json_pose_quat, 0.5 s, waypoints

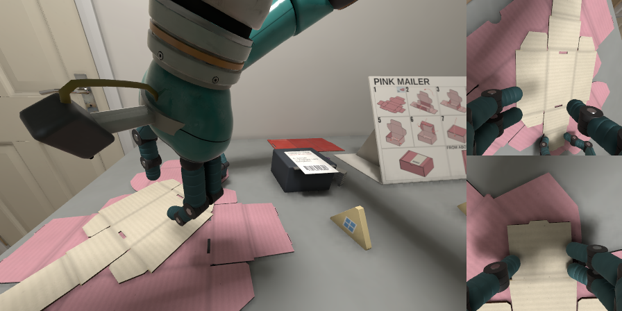R 479 -271 821, 0 0 -100, -98 -17 0, 46, tips 0 -33 145, 12 29 146, -12 31 146. L 345 -121 928, 46 9 -88, 87 15 47, 44, tips 0 31 146, 12 -29 147, -12 -29 147. Base. Head -45 25. Camera 172 -65 1049, 64 -64 -42, -71 -71 0
{"right": {"position": [0.479, -0.271, 0.821], "rotation": [0.002, -0.766, 0.642, -0.001], "gripper": 0.046, "thumb": [0.000, -0.033, 0.145], "index": [0.012, 0.029, 0.146], "middle": [-0.012, 0.031, 0.146]}, "left": {"position": [0.345, -0.121, 0.928], "rotation": [0.154, 0.623, 0.744, 0.188], "gripper": 0.044, "thumb": [0.000, 0.031, 0.146], "index": [0.012, -0.029, 0.147], "middle": [-0.012, -0.029, 0.147]}, "base": [0.000, 0.000, 0.000], "head": [-0.785, 0.437]}

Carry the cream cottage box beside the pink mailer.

{"right": {"position": [0.484, -0.270, 0.841], "rotation": [-0.071, -0.763, 0.640, 0.058], "gripper": 0.031, "thumb": [0.000, -0.019, 0.142], "index": [0.012, 0.018, 0.144], "middle": [-0.012, 0.020, 0.144]}, "left": {"position": [0.350, -0.120, 0.902], "index": [0.012, -0.030, 0.147], "middle": [-0.012, -0.030, 0.147]}}
